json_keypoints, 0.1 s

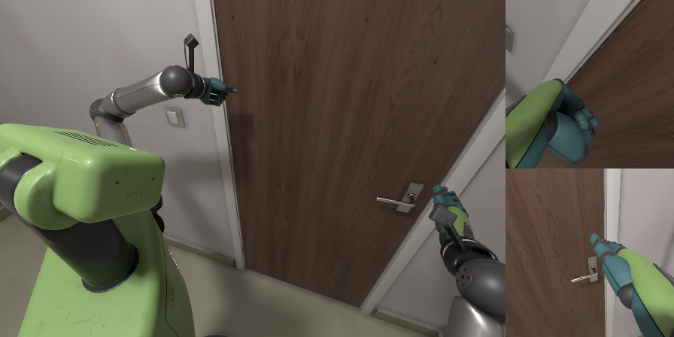R 642 -57 1232, 2 72 -69, 95 20 25, 28, tips 56 104 75, 27 141 100, 5 153 102, -17 145 97, -40 120 88. L 395 457 1379, 92 0 -38, 13 -95 30, 0, tips 21 -44 80, 17 -48 125, 6 -44 74, -10 -40 66, -22 -39 60. Camera 202 -253 1670, 25 73 -64, 94 -35 -4
{"right": {"points": [639.1, -143.9, 1314.4, 619.1, -62.0, 1225.7, 665.0, -52.2, 1237.7], "thumb": [55.7, 103.6, 74.9], "index": [26.7, 140.7, 100.5], "middle": [4.7, 153.4, 102.3], "ring": [-17.3, 144.7, 97.3], "little": [-39.6, 120.4, 88.4]}, "left": {"points": [284.4, 456.4, 1425.1, 396.4, 447.3, 1382.0, 393.9, 466.2, 1376.0], "thumb": [21.1, -44.2, 80.5], "index": [17.1, -48.3, 124.6], "middle": [6.0, -43.5, 74.1], "ring": [-9.8, -39.9, 66.1], "little": [-22.4, -38.9, 59.6]}}

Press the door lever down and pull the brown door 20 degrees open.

{"right": {"points": [655.8, -116.6, 1295.8, 639.7, -47.9, 1195.8, 683.3, -33.8, 1210.0], "thumb": [55.6, 103.7, 74.8], "index": [27.1, 143.4, 97.0], "middle": [4.8, 153.3, 102.4], "ring": [-17.2, 144.7, 97.2], "little": [-39.9, 122.6, 85.3]}, "left": {"points": [257.5, 477.1, 1418.9, 370.0, 480.7, 1376.1, 364.8, 498.6, 1368.8], "thumb": [21.4, -44.7, 81.2], "index": [16.9, -48.8, 124.9], "middle": [5.9, -43.5, 74.0], "ring": [-9.9, -39.9, 66.3], "little": [-22.3, -38.7, 59.8]}}
